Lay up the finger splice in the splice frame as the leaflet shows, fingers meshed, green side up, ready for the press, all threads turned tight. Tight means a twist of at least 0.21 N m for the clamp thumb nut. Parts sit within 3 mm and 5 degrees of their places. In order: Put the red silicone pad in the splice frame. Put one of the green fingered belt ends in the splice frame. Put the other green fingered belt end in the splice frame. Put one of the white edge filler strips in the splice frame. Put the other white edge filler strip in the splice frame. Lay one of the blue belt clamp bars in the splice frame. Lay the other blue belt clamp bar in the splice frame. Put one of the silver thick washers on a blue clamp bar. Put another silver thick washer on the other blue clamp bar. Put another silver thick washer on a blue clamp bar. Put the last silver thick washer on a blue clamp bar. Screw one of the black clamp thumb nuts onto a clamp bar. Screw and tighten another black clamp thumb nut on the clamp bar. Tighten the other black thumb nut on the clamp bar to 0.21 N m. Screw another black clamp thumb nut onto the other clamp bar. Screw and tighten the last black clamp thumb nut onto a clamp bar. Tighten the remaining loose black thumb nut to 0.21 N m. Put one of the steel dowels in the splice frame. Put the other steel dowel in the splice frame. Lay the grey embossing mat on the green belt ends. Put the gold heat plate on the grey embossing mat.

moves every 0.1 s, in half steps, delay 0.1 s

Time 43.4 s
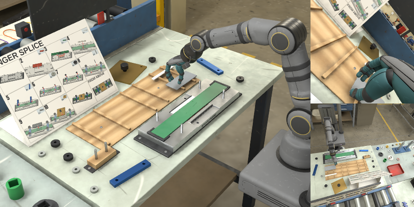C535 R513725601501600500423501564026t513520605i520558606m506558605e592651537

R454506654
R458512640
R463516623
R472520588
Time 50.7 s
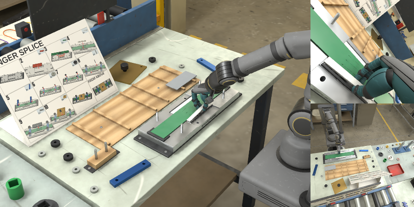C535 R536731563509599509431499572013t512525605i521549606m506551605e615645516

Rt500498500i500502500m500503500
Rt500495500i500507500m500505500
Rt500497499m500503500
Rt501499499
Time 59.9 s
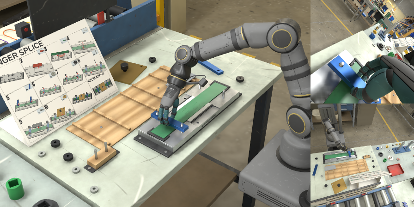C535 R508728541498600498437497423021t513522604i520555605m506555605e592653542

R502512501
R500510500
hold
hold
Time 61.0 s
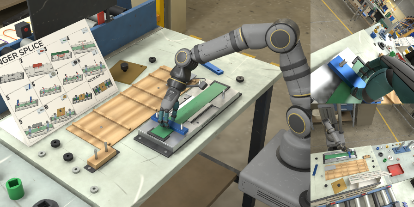C535 R508731541498600498436497423022t513521604i520556605m506555606e591653543

Rt500499500i500502500m500502500
Rt500499500i500503500m500502500
Rt500498500m500502500
R500500500
Rt500499500m500502500
R500492500t500496500i500504500m500506500
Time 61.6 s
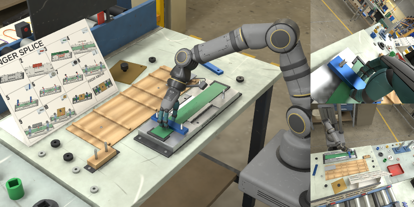C535 R508731541498600498436497423028t513518604i520559605m506559606e591653543

R500478500
R503468507500504500500i500504500m500503499
R507464516500514500500t500499500
R515466537500532500500
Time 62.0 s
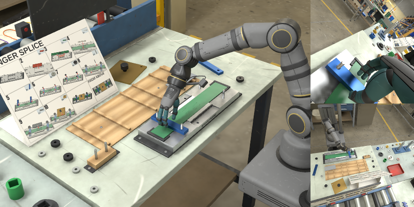C535 R508727542498600498435497424036t513515604i520563605m506563605e592652541

R525470559500554500500
R533476581500572500500
R538482595500586500500
R540486604500592500500
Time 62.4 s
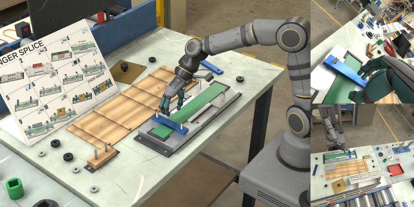C535 R512723551498600499416497445036t513515604i520564605m506563605e597649537

R541488606500596500500
R541492606500596500500
R541494606500596500500
R541494606501596498500
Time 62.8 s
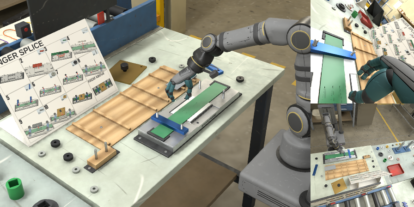C535 R518722567498600500400498494036t513515604i520564605m506563605e603646530

R541496606501596498500
R541496606501596498500
R541498606500596500500
R540496608502596501500
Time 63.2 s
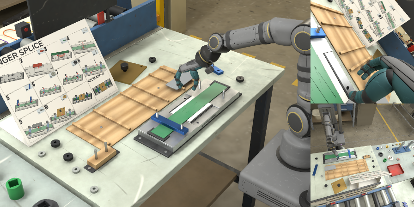C535 R525722584499600500411499545037t513515604i520564605m506563605e606646527

R538498607502596501500
R538500607503596499500
R540500608503598499500
R541502611503598499500
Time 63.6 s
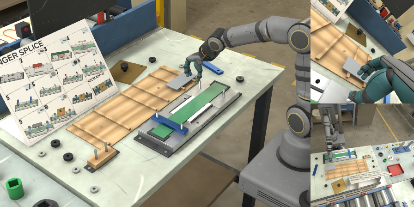C535 R533722602499600499451500587037t513515604i520564605m506563605e603647531

R541502611501598498500
R541504611501598498500
R540506608501598498500
R540508608502598497500
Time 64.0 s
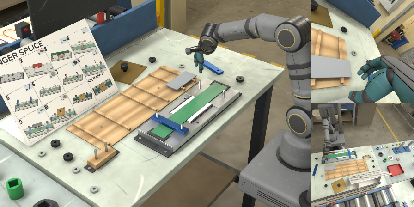C535 R539722617499600499496501600037t513515604i520564605m506563605e597649537

R541510606502596497500
R541516606501596498500
R541520606501596498500
R538528600501590498500
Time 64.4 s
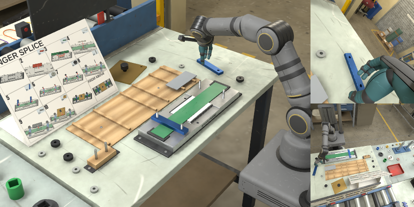C535 R546724634499600499547501588037t513515604i520564605m506563605e587658549

R535536586501580498500
R526540565501560498500
R517540541502538501500
R508532521502520501500
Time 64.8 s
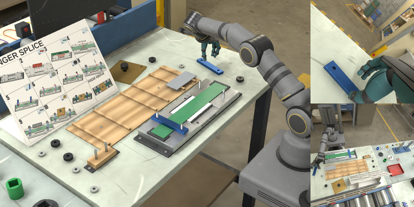C535 R551729647500600499579500561037t513515604i520564605m506563605e578677564

R505520508
hold
hold
hold
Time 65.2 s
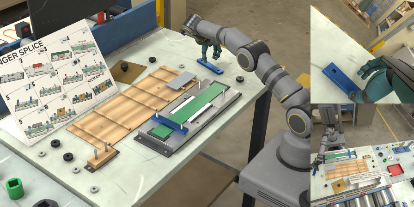C535 R552733648500600500583500556037t513515604i520564605m506563605e577683567

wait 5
R500506500500498500500
R501514498
R501526498500496500500
R501534498t500503500i500497500m499498500
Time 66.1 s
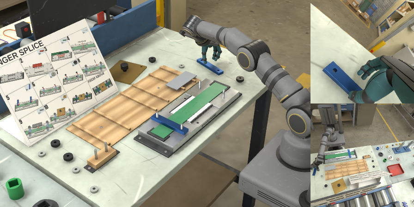C535 R552734648500600500582500557037t513515604i520564605m506563605e577683567

R500534500t500505500i500495500m499496500
R500530500t500505500i500495500m500496500
Rt500505500i500495500m500496500
Rt500504500i500495500m500496500
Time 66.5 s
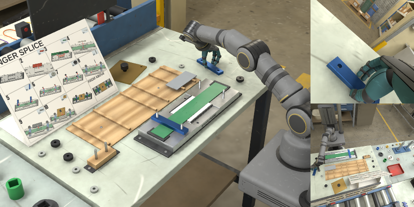C535 R552739648500600500581500558028t513519604i520559605m505560605e577683566

Rt500504500i500495500m500496500
Rt500499500i500499500m500496500
R500502500t500506499i499496499m500498500
Rt501515496i499493498m500495498
Rt502522493i498490497m500493497
hold
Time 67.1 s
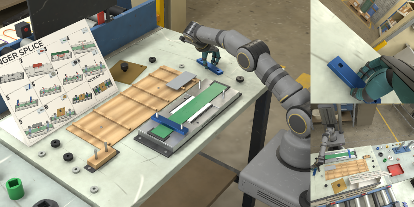C535 R552740648500600500582500558021t513522604i520556605m506556605e577683566

R502492501i498489497m499491497
R502480501
R501464491500498500500
R498452476500496500500
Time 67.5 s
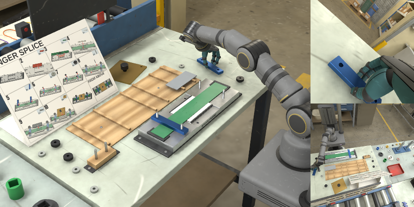C535 R552739648500600500581500558021t513523604i520556606m505556605e577683566

R497446447500492500500
R496442414500490500500e528400435
R495444385500486500500
R495448364500484500500
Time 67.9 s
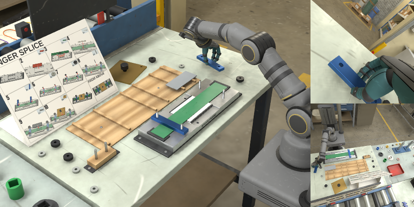C535 R551730640500600500579500561021t513523604i519556606m505556605e578673561

R493454353498482499500
R495460350498480499500
R493464349498480499500
R494468347498480499500
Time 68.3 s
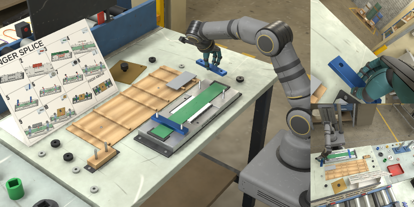C535 R550723614500600501571500570021t513523604i519556606m505556605e588654541

R495476357498482499500
R495484376498486499500
R496496409498490499500
R496508444498494499500
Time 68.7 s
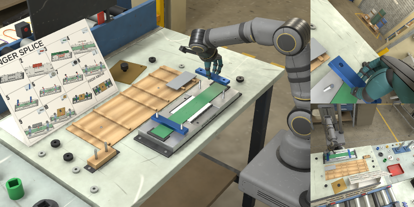C535 R548720595500600501566500575021t513523604i519556606m505556605e595649532

R499512471498496499500
R500510488
Rt501519494
hold
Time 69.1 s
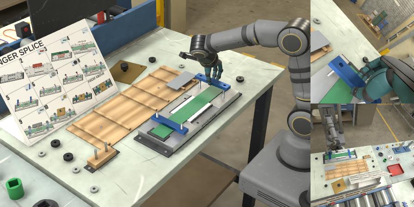C535 R548721590500600500564500577021t513523604i519556606m505556605e597648530

hold
hold
R498502499502498501500
R498504499504496500500
R498508499
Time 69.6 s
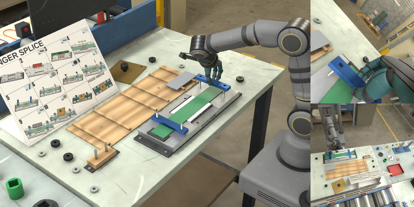C535 R548722590500600500563500577021t512523604i519556606m505556605e597648529

R498510499
R500512500
R500512500
R499514502
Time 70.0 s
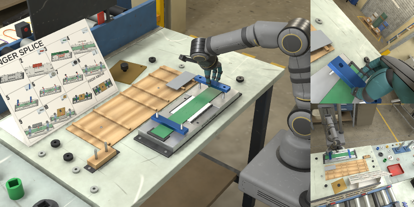C535 R548723589500600502562499578021t512523604i519556606m505556605e597648529

R500514500
R500514500
R500512500
R500512500
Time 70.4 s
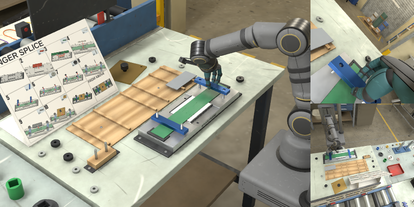C535 R548725589500600502563499578021t513523604i519556606m505556605e596648530

R502512501
R502512501
R502512501
R500514500
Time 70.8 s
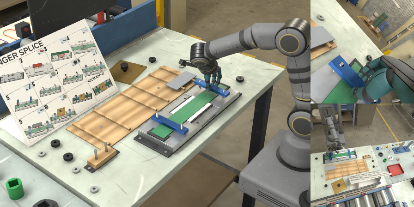C535 R548727589500600502562499578021t513523604i519556606m505556605e595648530

R500514500
R500514500
R502512501
hold
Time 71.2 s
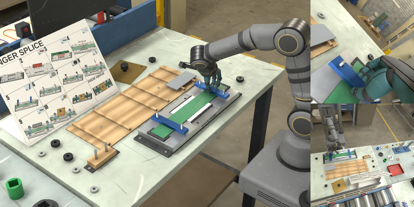C535 R548730589500600502563498578021t513523604i519556606m505556605e594649531

R502504501
hold
R500500500
hold
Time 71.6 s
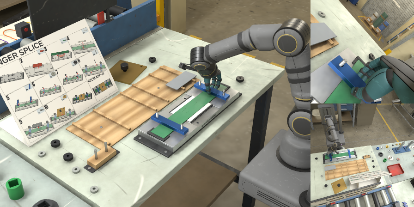C535 R548731589500600502562499578021t513523604i519556606m505556605e594649531

hold
Rt500510498i500494499m500495498
Rt500499500i500499500m500499500
Ri500501500m500501500
Rt500499500i499502500m500502500
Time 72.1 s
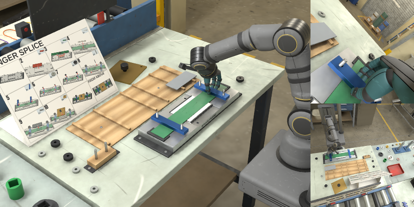C535 R548731589500600502563499578023t513521604i520557606m505557605e594649531

Rt500499500i500502500m500502500
Rt500498500i500502500m500502500
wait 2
R501492503t500497500i500503500m500503500
R502476501
R499462506500496500500i500502499
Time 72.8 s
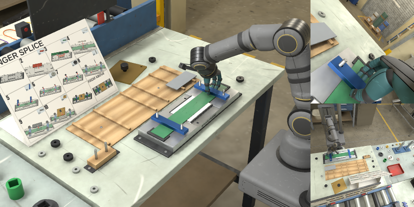C535 R548730589500600502562499578031t513518604i520561606m505561606e594649531

R494452517500490500500
R487456541498476499500
R477462570498458499500
R468478595498442499500
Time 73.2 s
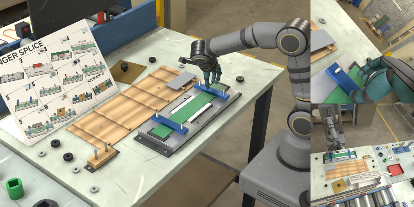C535 R547724591500600502559499581033t513517604i520562605m505562606e596648530

R460492613500432500500
R456504623500426500500
R453512628502422501500
R454520631502420501500
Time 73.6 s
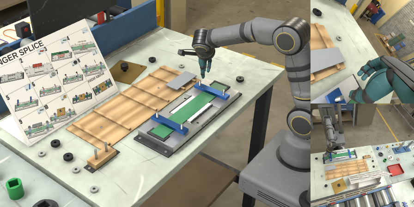C535 R541722607500600500529500596033t513517604i520562605m505562606e594650535

R454524631502420501500
R455528629500422500500
R455530629502422501500
R458534624501426503500
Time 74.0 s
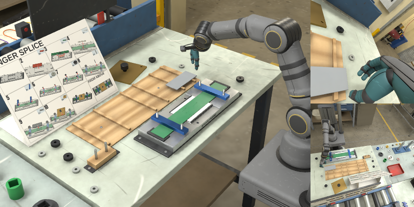C535 R534725627501600499486501599033t513517604i520562605m505562606e591655547

R461536615501432503500
R471534590501448503500
R483532560502466504500
R492526533501482503500
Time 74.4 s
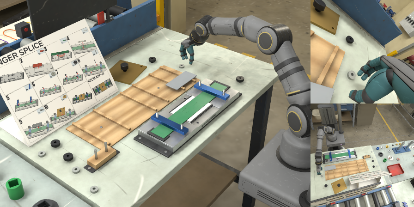C535 R528731645502600499451502587033t513517604i520562605m505562606e591668564

R496516514501492503500
hold
hold
hold
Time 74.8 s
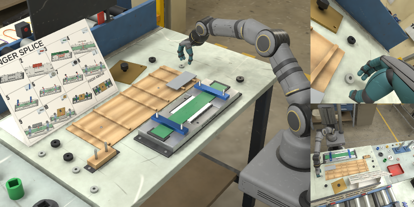C535 R527734649501600500444501583033t513517604i520562605m505562606e591673568

R497504501
R490506501
R482512503
R476516504
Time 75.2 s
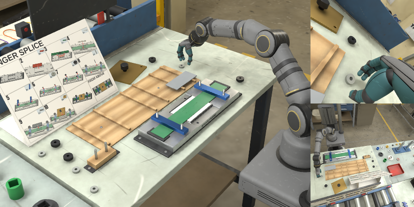C535 R526735650500600500444500583033t513517604i520562605m505562606e590674569

R479522504
R485524502t500503500i500498500m500497500
R492524502t500505500i500496500m500495500
R496520500t500505500m501494500
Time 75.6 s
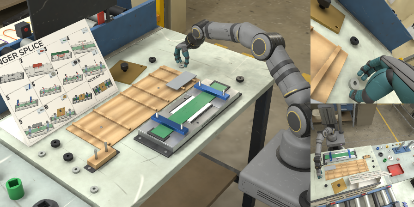C535 R523738650500600500444500583031t513518604i520561605m505561606e588677570

R498514499502498501500t500505500i500496500m501494500
R500508500t500504500i500496500m500494500
Rt500504500i500496500m500494500
Rt500499500i500496500m500499499
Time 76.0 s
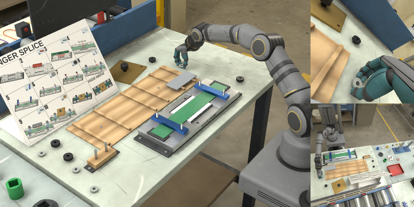C535 R523740650500600501443500582021t513522605i520556605m506554606e588677570

Ri500496500m500500499
Ri500496500
R500502500t500504499i500500499m500496499
R500490500t500509498i500499499m500494499
R501478498t500510498e507494500
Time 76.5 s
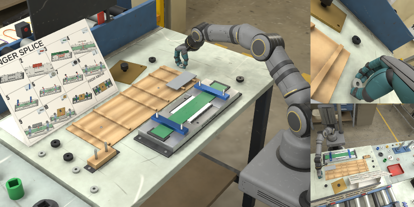C535 R523740650500600500443500582019t513522604i520553605m506554605e588677570

R506464487500498500500t500509498i499498499e517478491
R511458469
R520454440500494500500t500507498i499497499
R527452409500492500500i500497500
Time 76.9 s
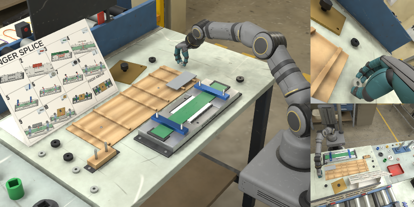C535 R524735648500600501442500582018t513524604i519554604m506554606e591672567

R536450386500490500500
R541452370500488500500
R544454365498488499500
R544458361498488499500
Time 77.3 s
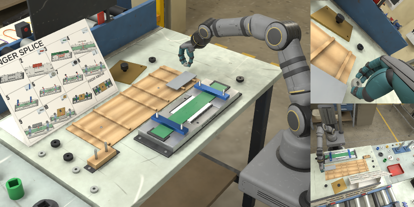C535 R528728633499600501439499579018t513524604i520554605m506553606e597660558

R544462361497488498500
R542468364497488498500
R536478382497490498500
R530490404498492499500
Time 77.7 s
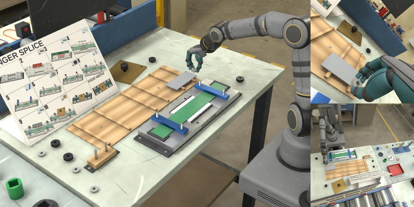C535 R535721608499600501433499574018t513524604i520554605m506553606e606647535

R521502438498494499500
R512510465
R507512485
hold
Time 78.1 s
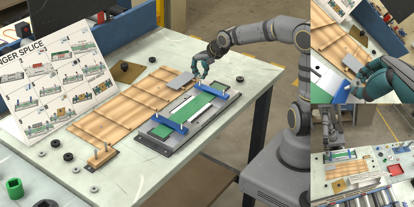C535 R538721598499600501431499572018t513524604i520554605m506553606e607646527

hold
hold
R499500502
hold
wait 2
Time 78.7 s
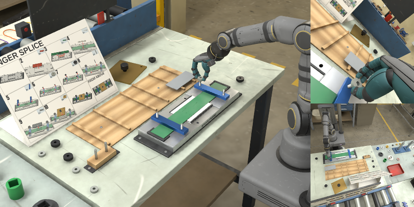C535 R538722598500600500431500572018t513524604i520554605m506553606e607646527

R499500502
R496502502
R496506502
R499510502
R499512502
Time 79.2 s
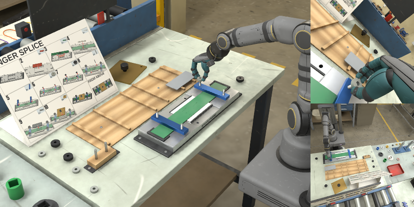C535 R538723598500600500431500572018t513524604i520554605m506553606e607646528

R500514500
R500514500m499494497
R500514500
R499514502
